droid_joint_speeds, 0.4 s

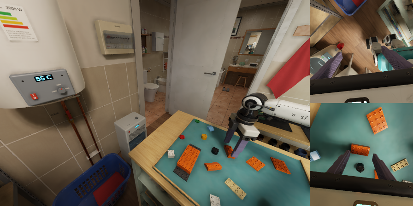R joints 50 92 -53 104 -89 86 133, 357 -505 56, 0 1 -100, -86 51 1, 73. L joints 12 121 34 125 -37 103 -132, 232 292 324, 0 0 -100, 0 -100 0, 128. Torso joints 364. Base. Head -20 29. Camera 156 -31 500, 83 -29 -48, -34 -94 0

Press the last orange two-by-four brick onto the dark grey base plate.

[-0.02, 0.02, -0.02, -0.04, -0.01, -0.04, 0.04, 0.43, 0.00, 0.00, 0.00, 0.00, 0.00, 0.00, 0.00, 0.00, 0.000, 0.000, 0.000, 0.000, 0.00, 0.00]
